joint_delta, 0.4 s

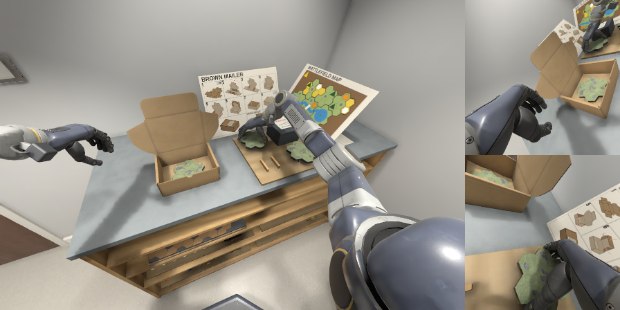R joints 35 78 -58 34 86 -75 -57, 670 -324 889, -2 -1 -100, 68 73 -2, 96, tips 15 -16 120, 22 111 122, 4 105 125, -12 102 122, -28 100 104. L joints 51 73 -51 96 73 -77 -1, 562 201 1054, 22 -14 -97, -81 53 -26, 28, tips 15 -25 124, 21 -69 125, 4 -68 125, -12 -69 121, -27 -71 109. Torso joints 511. Base. Head -19 43. Camera 112 -28 1378, 69 -25 -68, -33 -94 0

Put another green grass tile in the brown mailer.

R502516506511498482518496t500507502i500488504m500498500r500498500l500499500 L500500500501500500500500t500500500i500501500m500500500r500500500l500500500 E501500
